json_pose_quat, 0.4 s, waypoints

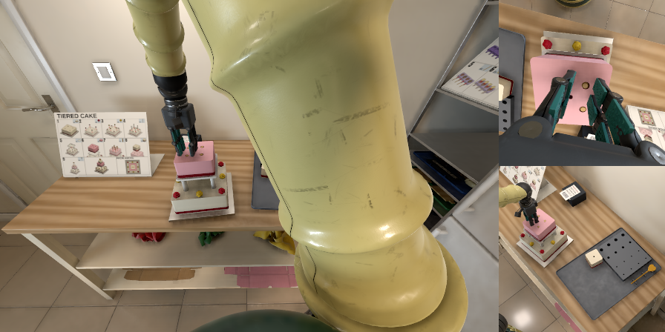R 683 -216 260, 0 0 -100, 66 76 0, 31. Base. Head -37 38. Camera 120 -52 615, 62 -48 -62, -61 -80 0
{"arm": {"position": [0.683, -0.216, 0.260], "rotation": [0.001, 0.350, 0.937, 0.002], "gripper": 0.031}, "base": [0.000, 0.000, 0.000], "head": [-0.651, 0.668]}

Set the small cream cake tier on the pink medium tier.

{"arm": {"position": [0.673, -0.283, 0.276], "rotation": [0.002, 0.354, 0.935, 0.002], "gripper": 0.070}, "head": [-0.649, 0.668]}
